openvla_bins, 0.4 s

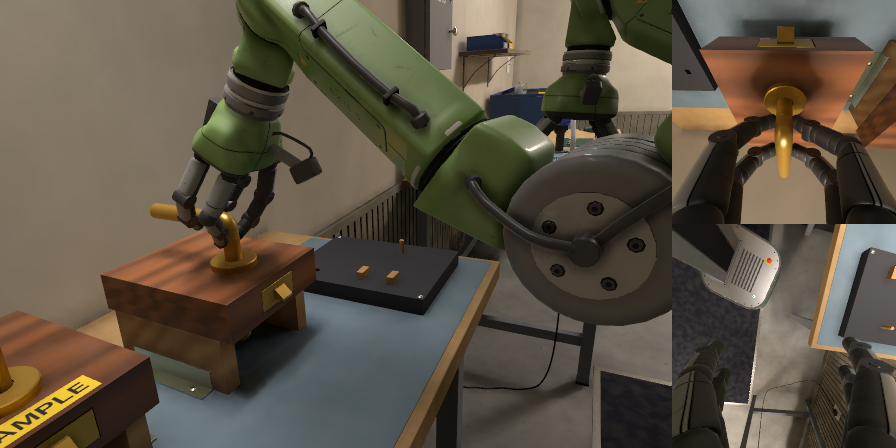R 334 -62 660, -5 97 26, -95 -12 27, 126, tips 18 -74 147, 18 74 147, -18 74 147, -18 -74 147. L -134 1 518, -35 78 52, -50 32 -81, 11, tips 19 13 145, 18 -14 146, -18 -13 145, -18 14 145. Base. Camera 1157, -6 -95 -31

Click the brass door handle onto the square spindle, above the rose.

129 128 128 128 128 128 255 128 128 128 128 128 128 128 128 128 128 128 128 129 142 132 128 128 128 0 128 128 128 128 128 128 128 128 128 128 128 128 128 128 128
